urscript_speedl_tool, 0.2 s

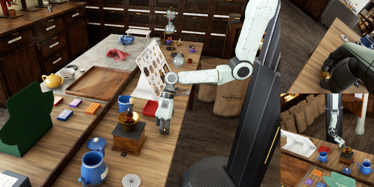R 133 790 949, 0 100 0, -35 0 -94, 21, tips 19 34 149, 31 73 149, 8 75 150, -13 52 67. Base. Camera 817, 0 52 86, 100 0 0

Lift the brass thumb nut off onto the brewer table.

speedl(in_tool([-0.016, 0.017, -0.095, -0.01, 0.02, 0.36]), a=5)
rq_move(192)
set_thumb([0.000, -0.028, 0.001])
set_index([0.000, 0.031, 0.000])
set_middle([0.000, 0.033, -0.002])
set_ring([0.000, -0.005, 0.010])
set_base([0.000, 0.000, 0.00])
